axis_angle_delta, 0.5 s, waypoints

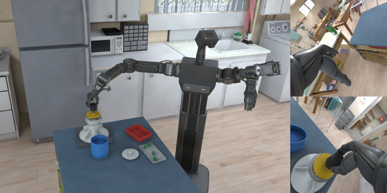R 456 -671 249, 0 0 -100, 74 -67 0, 37, tips 12 13 104, 21 63 105, 6 63 105, -8 35 48, -18 34 43. L 502 298 438, 0 0 -100, -100 0 0, 81, tips 13 10 103, 18 -89 104, 3 -90 105, -11 -90 102, -24 -88 86. Base. Camera 2071 29 1202, -88 -18 -45, -23 97 4

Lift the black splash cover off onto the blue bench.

right position: -7.7 6.4 -3.0; rotation: 0.05 -0.04 1.00 30.9; gripper: 2.1; thumb: 0.5 3.8 -1.4; index: -0.3 -2.0 -0.6; middle: -0.1 -1.8 -0.7; ring: 0.0 0.0 0.0; little: 0.0 0.0 0.0
left position: 0.0 0.1 -0.1; rotation: -0.91 0.34 0.23 0.3
base: 0.0 0.0 0.1
